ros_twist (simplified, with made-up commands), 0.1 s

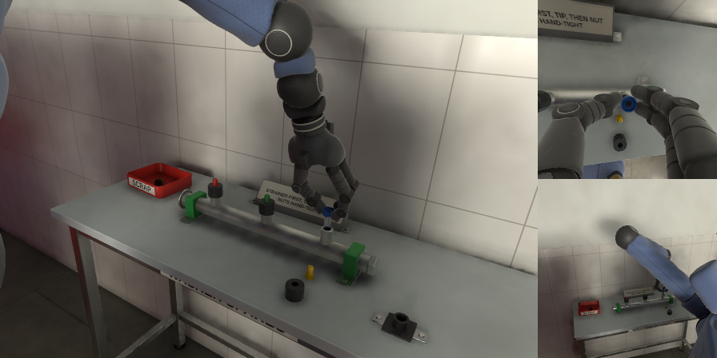R 471 -748 934, 4 -33 -94, -78 -61 18, 14, tips 0 -19 176, 15 14 176, -15 21 178. Base. Camera -159 -408 1293, 87 -29 -40, -30 -95 4

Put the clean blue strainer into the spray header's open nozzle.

twist: {linear: {x: 0.003, y: -0.001, z: -0.068}, angular: {x: 0.00, y: 0.00, z: 0.00}}
gripper: {position: 0.001}
thumb: {thumb_x: 0.000, thumb_y: 0.000, thumb_z: 0.000}
index: {index_x: 0.000, index_y: 0.000, index_z: 0.000}
middle: {middle_x: 0.000, middle_y: 0.000, middle_z: 0.000}
cmd_vel: {linear: {x: 0.000, y: 0.000}, angular: {z: 0.00}}
